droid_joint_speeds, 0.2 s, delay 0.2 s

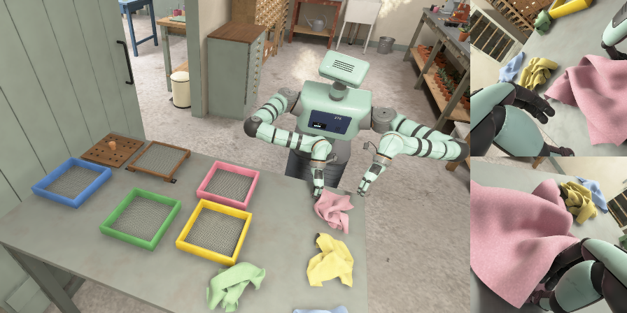R joints 101 42 -76 115 84 -99 117, 517 7 13, -4 -1 -100, 98 21 -4, 10, tips 12 28 105, 17 50 105, 3 51 105. L joints 87 78 -50 127 98 -89 79, 522 170 106, 0 0 -100, -94 34 0, 43, tips 12 -12 105, 18 -67 105, 4 -67 105. Torso joints 110. Base. Camera 1404 -91 858, -74 -22 -63, -32 94 4

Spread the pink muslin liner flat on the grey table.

[-0.06, 0.18, 0.02, 0.13, -0.02, 0.05, -0.06, 0.86, 0.000, 0.000, 0.000, 0.000, 0.000, 0.000, 0.000, 0.000, 0.000, 0.00, 0.00, 0.00, 0.00, 0.00, 0.00, 0.00, 0.46, 0.000, 0.000, 0.000, 0.000, 0.000, 0.000, 0.000, 0.000, 0.000, 0.000, 0.000, 0.000, 0.00]
